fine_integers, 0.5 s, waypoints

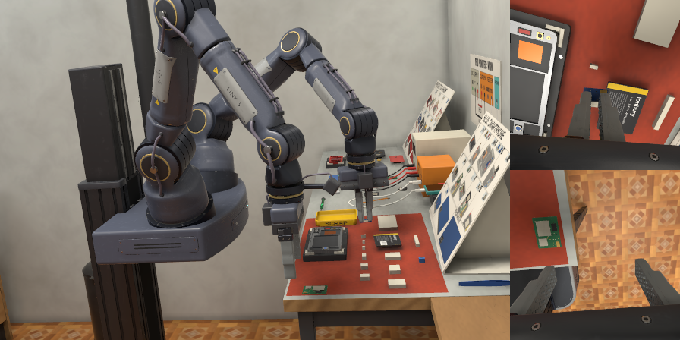R 347 -398 870, 1 0 -100, 0 -100 0, 87. L 486 -57 846, 1 1 -100, 99 16 1, 8. Base. Camera 486 -1441 1286, -18 96 -22, 98 16 -10
34750,-39837,87037,31400,-45,128,8704,48568,-5688,84571,20330,23925,134,838,0,0,0

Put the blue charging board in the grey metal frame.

34770,-39757,87022,31398,-45,133,8705,38765,-13623,84133,21966,22493,112,800,24,66,-4
